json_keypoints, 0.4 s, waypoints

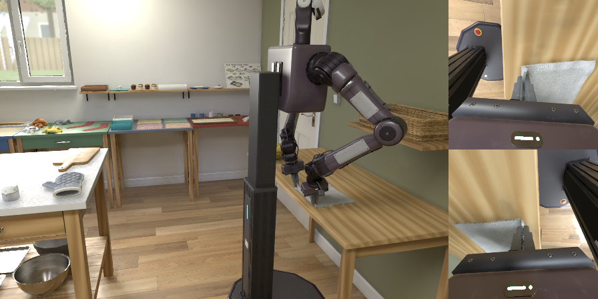R 128 -74 31, 23 34 -91, -97 10 -21, 2. L 136 136 34, 23 -11 -97, 97 0 23, 3. Base. Camera -589 -1359 676, 21 94 -27, 98 -22 0
{"right": {"points": [100.0, -114.6, 140.7, 139.0, -75.4, 33.7, 117.4, -73.2, 28.9]}, "left": {"points": [108.6, 148.9, 149.9, 146.9, 136.2, 36.3, 124.8, 136.1, 31.2]}, "base": [0.0, 0.0, 0.000]}

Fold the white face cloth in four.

{"right": {"points": [103.4, -115.0, 140.8, 153.9, -76.6, 36.2, 106.9, -72.2, 26.2]}, "left": {"points": [107.6, 151.3, 148.6, 158.0, 139.1, 37.8, 111.6, 138.6, 27.0]}, "base": [0.0, 0.1, 0.000]}
